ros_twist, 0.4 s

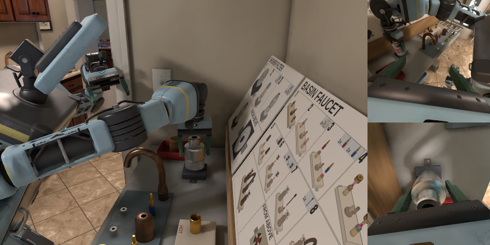R 592 57 86, 0 0 -100, -100 8 0, 81. L 310 201 260, 34 -80 -50, -94 -31 -14, 110. Camera 469 -788 503, 10 94 -34, 99 -11 -2

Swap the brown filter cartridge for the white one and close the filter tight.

right_twist: {linear: {x: 0.000, y: -0.001, z: 0.000}, angular: {x: 0.00, y: 0.01, z: 2.09}}
right_gripper: {position: 0.081}
left_twist: {linear: {x: 0.000, y: 0.000, z: 0.000}, angular: {x: 0.00, y: 0.00, z: 0.00}}
left_gripper: {position: 0.110}
